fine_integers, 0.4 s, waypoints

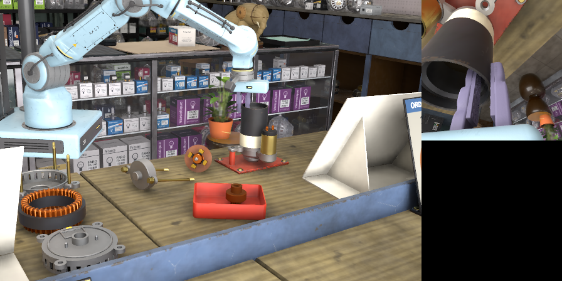R 671 -84 168, 3 2 -100, -98 19 -3, 12. Base. Camera 615 -1601 527, -2 96 -29, 100 3 3
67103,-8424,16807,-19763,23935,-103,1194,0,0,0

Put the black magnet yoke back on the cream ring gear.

67109,-8428,16706,-19775,23952,21,2611,-8,-4,-1
